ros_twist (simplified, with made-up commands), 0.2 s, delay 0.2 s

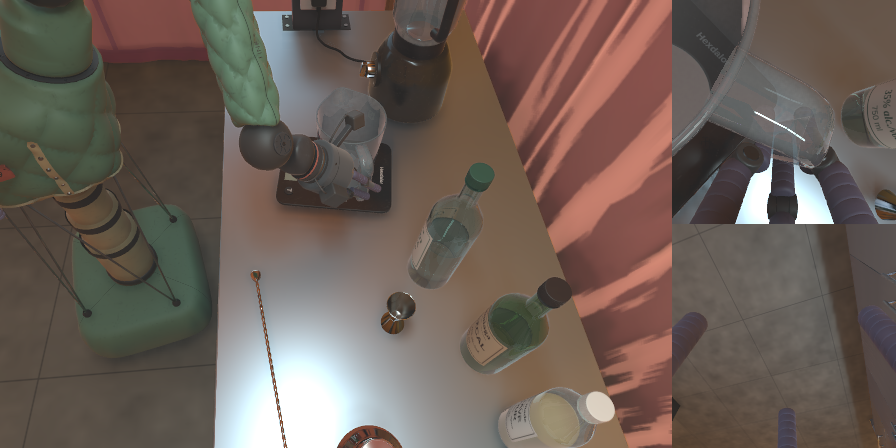R 493 50 1247, 0 0 -100, 0 100 0, 102. L 472 621 1067, 4 72 -70, 56 56 61, 16. Camera 892 369 1746, -46 22 -86, 33 94 6

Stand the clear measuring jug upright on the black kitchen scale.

right_twist: {linear: {x: 0.000, y: 0.000, z: 0.000}, angular: {x: 0.00, y: 0.00, z: 0.00}}
right_gripper: {position: 0.102}
left_twist: {linear: {x: -0.002, y: 0.000, z: -0.027}, angular: {x: 0.00, y: 0.00, z: 0.00}}
left_gripper: {position: 0.009}
